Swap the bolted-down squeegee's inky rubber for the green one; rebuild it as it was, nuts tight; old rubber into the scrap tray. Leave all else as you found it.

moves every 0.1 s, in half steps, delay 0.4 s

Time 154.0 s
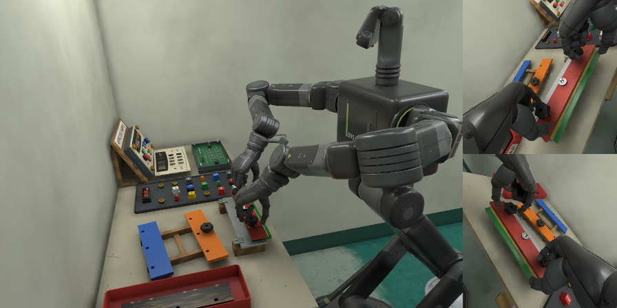C523 R500637502500600500421500439027t514516624i517572625m507544574r490540566l478540559e522579596 L505637458500600501595500469029t515484624i515422626m507457574r490460566l478461559e562561384

R503496499499420502500 L503498499500414500500
R501496498497420501500 L503498499498414499500
R501498498498418499500e487542480 L503500499498414499500e455512569
R503498499500414500500 L502498501498412499500
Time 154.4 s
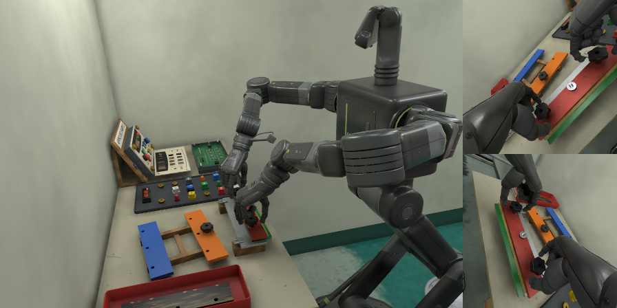C523 R495638503501600501452501412031t514516624i515579626m507544574r490540566l478540559e524575600 L504637459500600501599500513029t515484624i515422626m507457574r490460566l478461559e554563392

R504498500500404500500 L502498501498400499500e460508576
R504496497499404502500 L503498499498400499500e467502571
R504496497498434499500 L503498499497432501500
R504498497
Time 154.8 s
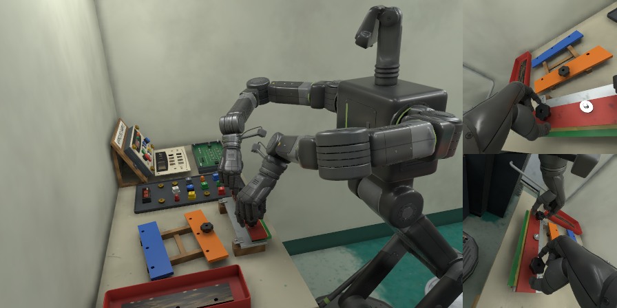C523 R495637503500600500496500400030t514516624i515577626m507544574r490540566l478540559e523578598 L505637459500600501580500559029t515484624i515422626m507457574r490460566l478461559e547565401

hold
hold
Ri500499499 L503498499502506501500t500499500i500501500
R501498498501510503500t501505500i500494499 L501498498502532501500t500495500i500506500e509484482
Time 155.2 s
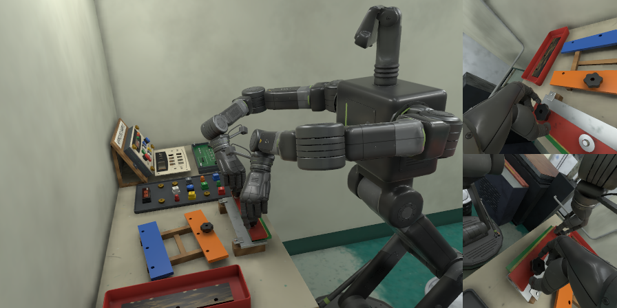C523 R495637503500600500551499414030t514516624i515577626m507544574r490540566l478540559e518583589 L504637459500600500533500594029t515484624i515422626m507457574r490460566l478461559e541566414

R501498498501520503500i500495500 L501498498502562501500
R503496499500526500500i500496500 L504498497500576500500t500495500i500506499
R503496499500524500500t500504500i500496500 L505496498500572500500t500496500i500507499
R503498499500516500500t500504500i500496500 L503498499500548500500i500506500
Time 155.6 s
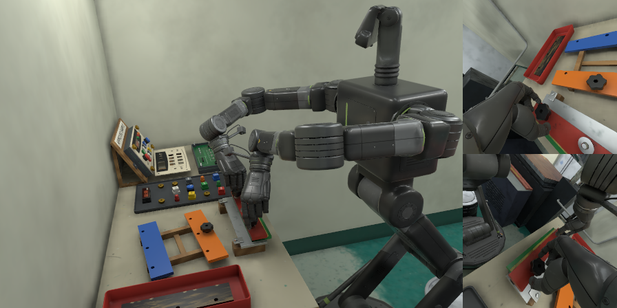C523 R496637503501600500553499415029t514516624i515577626m507544574r490540566l478540559e517583588 L505637459500600500532500595029t515484624i515423626m507457574r490460566l478461559e540566414

R503498499500508500500t500504500i500496500 L500498500502524501500t500497500i500499500
R500498500500506500500t500504500i500501500 L500498500502510501500t500496500e504494496
R502498501500508500500t501515496i502486496m500500499r500500499l501500499 L502498501500508500500t501485497i503517496m500500499r500500499l501500499
R503498499500516500500t503530490i505470489m500500497r500500497l501500498 L503498499500516500500t503470490i505534488m500500497r500500497l501500497
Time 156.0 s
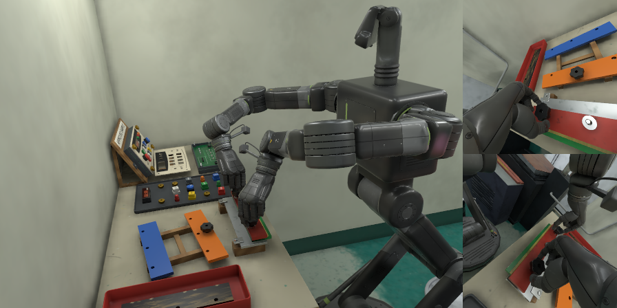C523 R495637503500600500540500409021t515521624i515571625m507544574r490540566l478540559e519583591 L505637459500600500569500573020t515478624i515429625m507457574r490460566l478461559e544563406

R503498499500526500500t505541481i507459479l501500497 L503498499500530500500t505464485i507539483
R505498498500538500500t505539482m500500497r500500497 L503498499502566501500t504471490i501530488m500500497r500500497l501500497e534488450
R504498500500550500500t508540481i500461479m500500497r500500497l501500498 L502498501502598501500t507473491i497527489m500500497r500500497
R501498498501566503500t511540481i504461480m500500497l500500498 L504496497500592500500t507468488i503531487m500500497l500500498
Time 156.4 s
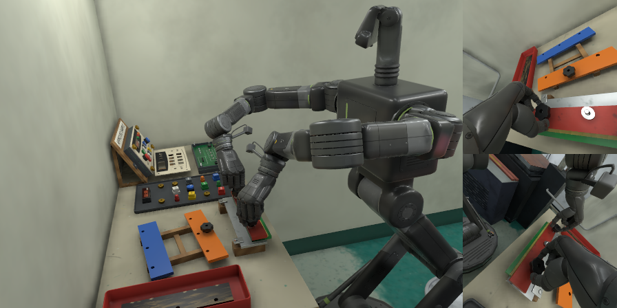C523 R495637503500600500534500406016t515526624i516569625m507544573r490540565l479540559e520582593 L504637459500600500578500563017t515475624i516430625m507457573r490460565l479461559e546561403

R498498499502576501500t512540481m500500497r500500497l500500498 L504498497500562500500t505465485i506535484m500500497r500500497l500500498
R498498499499580502500 L503498499500540500500t503460481i507541479m500500497l500500498
R500496500497558501500t512540481m500500497r500501497l500501498 L504496502502526501500m500500497r500499497l500499498
R500496500 Lm500500497l500499498
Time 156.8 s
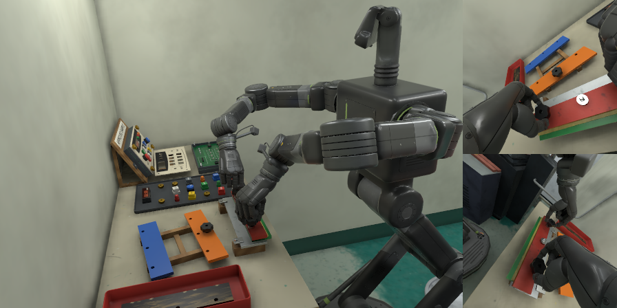C523 R496637503501600500513500401014t510527624i517567625m507544570r490540562l479540556e522581596 L504637459500600500596500530015t516475624i515432625m507456570r490460562l479461556e552560396

R500496500500510500500t513540481m500500497r500501498l500501498 L502496501t500465485i508538482r500499498
Lm500499498r500499498l500499499
Lt499466485l500499499
Rt514541481i505461481m500501499r500501499l500501499 Lt498470488i506533486m500499498r500499499
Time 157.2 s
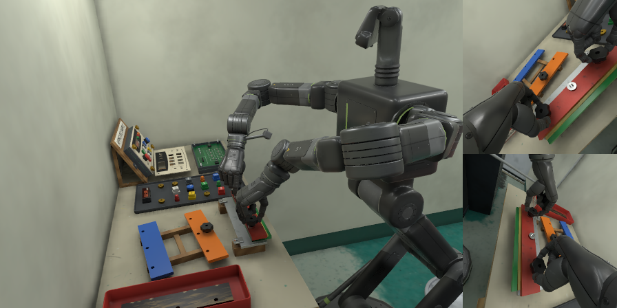C523 R496637503500600500467500406014t511527624i517567625m507544566r490540559l479540554e524578600 L504637459500600500600500496014t519473624i515432625m507456566r490460559l479460553e557560389

R499498502500510500500 L502496501500506500500t497478493i505526491m500499498r500499498l500499499e502492501
R499498502500534500500 L502496501500522500500t496484495i504521493r500499499e511488492
R500498500500556500500t514541480r500501499 L502498501500538500500t498483495r500498499
R500498500502566501500 L503498499500546500500i502521493m500500501
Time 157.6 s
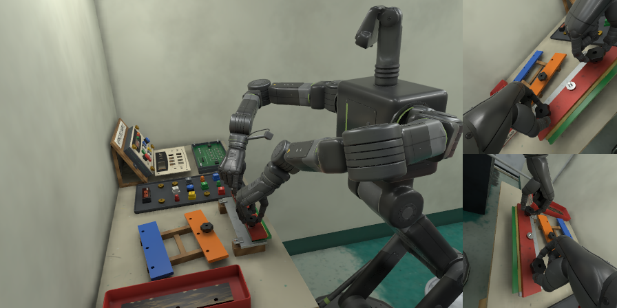C523 R496637503500600500463500407014t511527624i517567625m507544564r490541557l478541552e524578600 L504637459500600500600500495014t519473624i514432625m507456563r490459556l478459551e558560388

R500498500500560500500 L503496499500540500500t501478493i503524491
R500498500499538502500 L503496499500524500500t501473491i504529489r499500501
Lt502469489i505533487
Rt516541480 Lt503465486i506536484
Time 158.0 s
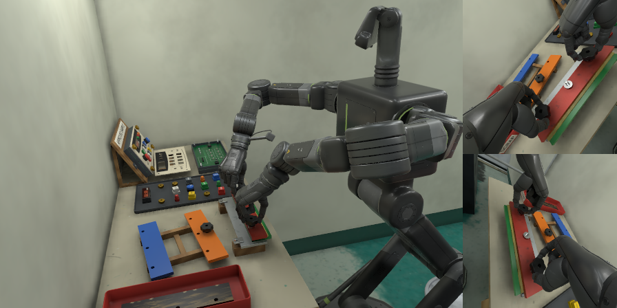C523 R496637503500600500447500415015t512527624i517568625m507545563r490542556l478542551e524579600 L504637459500600500598500482016t516475624i516432625m507455561r490457555l478458550e559559387

Lt503462483i507539480
R499498502500504500500 L503496499500502500500t503460482i508541479
R499498502501512498500t517541480i505461481 L503498499500520500500t503465485i507537483r500500499
R501498503501522498500 L503498499500542500500t501473490i505530488m500500499e507468504
